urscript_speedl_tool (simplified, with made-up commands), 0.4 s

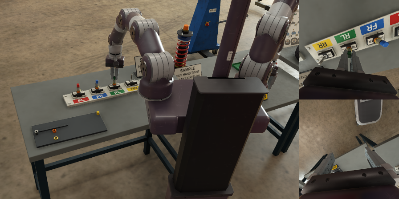R 607 784 1208, 0 100 0, -99 0 -12, 94. L -108 921 1399, 0 100 0, -100 0 5, 13. Base. Camera 1013, 6 60 80, 100 -9 0

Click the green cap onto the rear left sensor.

right: speedl(in_tool([0.005, -0.003, 0.000, 0.00, 0.00, 0.00]), a=5)
right: rq_move(0)
left: speedl(in_tool([0.004, -0.003, 0.037, 0.00, 0.00, 0.00]), a=5)
left: rq_move(254)
set_base([0.000, 0.000, 0.000])
